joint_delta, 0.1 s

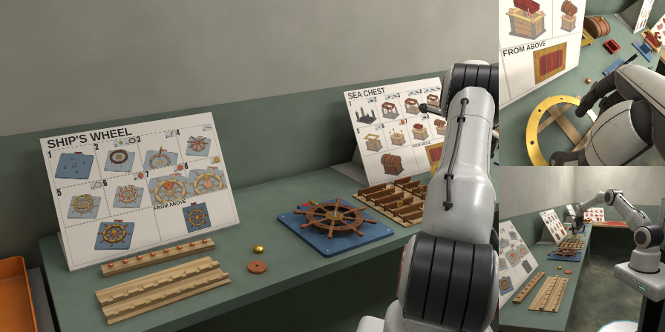R joints 89 51 58 -29 41 19, 50 -843 50, 0 -2 -100, -29 -96 2, 46, tips 36 15 177, 29 104 177, 9 62 105, -14 57 93, -31 56 84. Torso joints 508. Base. Camera 81 583 603, 39 -84 -38, -91 -42 -1

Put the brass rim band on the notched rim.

R452415618360533713526t501481499i500516501m500500500r500500500l500500500
